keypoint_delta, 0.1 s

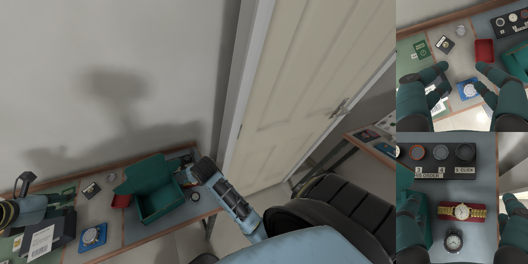R -20 599 342, -18 88 44, 93 0 36, 112, tips 19 -69 130, 19 69 129, -19 69 130, -19 -69 130. L -424 468 167, -1 87 50, 100 0 1, 39, tips 19 28 131, 19 -28 131, -19 -28 131, -19 28 131. Base. Camera 1520, 0 70 72, 100 0 0

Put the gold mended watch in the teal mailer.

R491501504507502513514500494i500500500m500500500r500500499 L500500500505500499496500499t500500500i500500500m500500500r500500500 B500500500
